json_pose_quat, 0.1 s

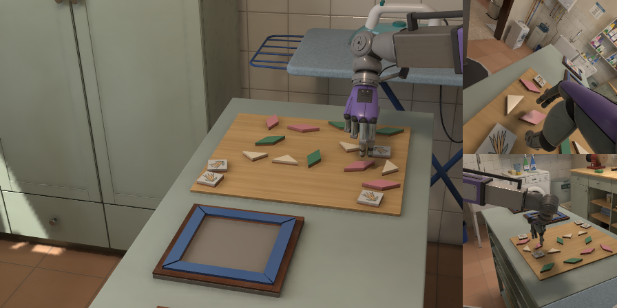R 553 -146 62, 0 2 -100, -15 99 2, 55, tips 15 12 122, 24 82 123, 7 83 123, -8 32 78, -18 32 70. Base. Camera 285 1260 814, 35 -80 -48, -92 -38 -4
{"arm": {"position": [0.553, -0.146, 0.062], "rotation": [0.001, 0.074, -0.997, -0.012], "gripper": 0.055, "thumb": [0.015, 0.012, 0.122], "index": [0.024, 0.082, 0.123], "middle": [0.007, 0.083, 0.123], "ring": [-0.008, 0.032, 0.078], "little": [-0.018, 0.032, 0.070]}, "base": [0.000, 0.000, 0.000]}

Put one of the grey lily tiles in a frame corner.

{"arm": {"position": [0.538, -0.191, 0.052], "rotation": [0.001, 0.079, -0.997, -0.002], "gripper": 0.056, "index": [0.024, 0.083, 0.123], "little": [-0.018, 0.032, 0.071]}}
